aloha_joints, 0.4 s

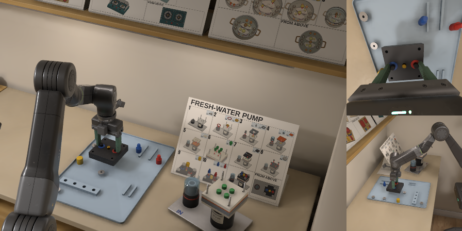R joints -6 52 67 0 60 19, 663 1 90, 0 0 -100, -22 -98 0, 77. Torso joints 533. Base. Camera -711 -540 1219, 81 17 -56, 23 -97 4
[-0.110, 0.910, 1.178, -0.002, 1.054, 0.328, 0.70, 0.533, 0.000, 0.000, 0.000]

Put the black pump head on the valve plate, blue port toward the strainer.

[0.035, 0.794, 1.256, 0.000, 1.093, 0.231, 0.61, 0.533, 0.000, 0.000, 0.000]
